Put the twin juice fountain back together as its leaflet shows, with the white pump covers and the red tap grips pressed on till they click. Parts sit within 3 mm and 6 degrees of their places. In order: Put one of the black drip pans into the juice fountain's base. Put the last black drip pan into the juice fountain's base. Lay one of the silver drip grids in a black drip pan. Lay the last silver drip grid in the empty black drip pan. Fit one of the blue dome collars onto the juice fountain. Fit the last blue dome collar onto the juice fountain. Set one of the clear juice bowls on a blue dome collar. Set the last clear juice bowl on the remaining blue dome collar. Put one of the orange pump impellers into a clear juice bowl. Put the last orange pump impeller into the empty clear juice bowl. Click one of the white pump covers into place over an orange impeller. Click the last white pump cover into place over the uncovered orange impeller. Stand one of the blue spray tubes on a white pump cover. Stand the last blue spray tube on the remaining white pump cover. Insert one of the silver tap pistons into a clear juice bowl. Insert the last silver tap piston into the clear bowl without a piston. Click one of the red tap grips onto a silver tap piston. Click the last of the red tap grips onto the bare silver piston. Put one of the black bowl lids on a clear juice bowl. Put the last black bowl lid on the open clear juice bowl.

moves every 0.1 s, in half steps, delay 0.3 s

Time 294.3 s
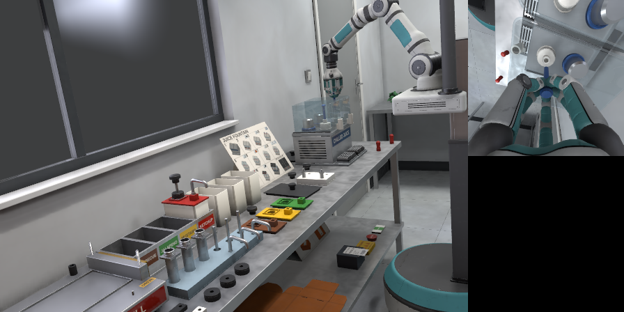C512 R630564870500600500465500594007t500489645i511496646m507510645r494509646l490497646e683458793

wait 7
R502500498
hold
hold
hold
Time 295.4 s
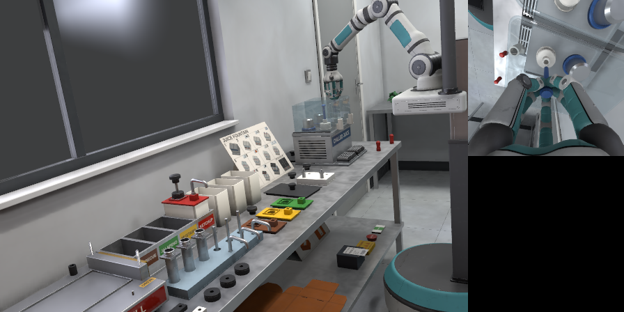C512 R630566870500600500465500594007t500489645i511496646m507510645r494509646l490497646e683459794

R500498496
R500500492
R500502490
R500504488502500500500
R500504488
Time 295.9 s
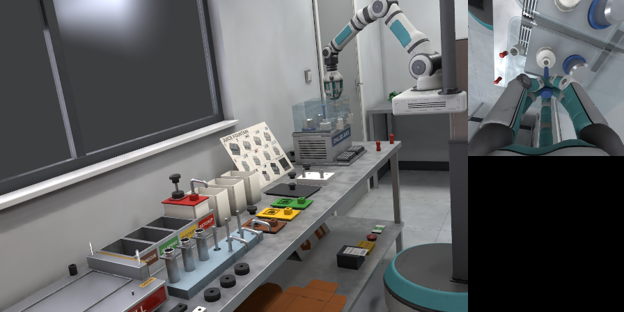C512 R630567869500600500465500594007t500489645i511496646m507510645r494509646l490497646e683459794

R500504488
R500504490
R502504494
R502502498
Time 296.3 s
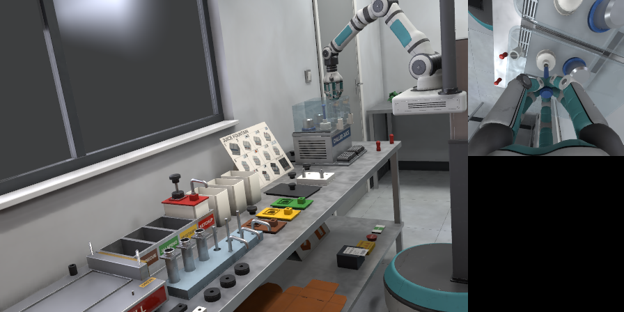C512 R630568867500600501465499594007t500489645i511496646m507510645r494509646l490497646e683458793

R502502500t500507496i484506490m493490493r509487491
R502502500
R502504500
R502504498
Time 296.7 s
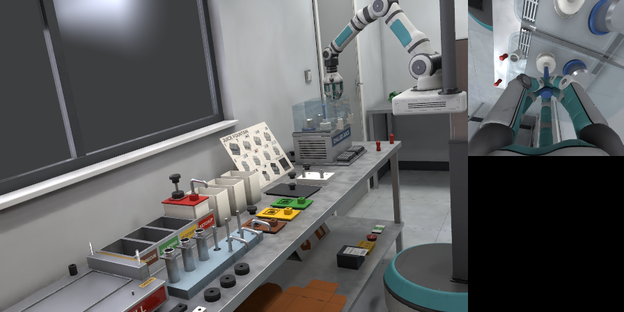C512 R629569866500600501465499594007t500489645i511496646m507510645r494509646l490497646e683458793

R502506498
R502508498
R502510498
R502510500
